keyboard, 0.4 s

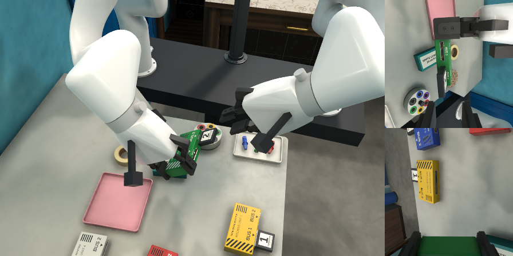R -33 580 409, 57 80 -17, -77 60 22, 59. L 91 499 468, -73 65 23, -61 -76 23, 30. Camera 719, 0 75 67, 100 0 0

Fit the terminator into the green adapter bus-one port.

R> a2 r5 w7 k1 l2 x10 L> a3 f2 w1 i1 q2
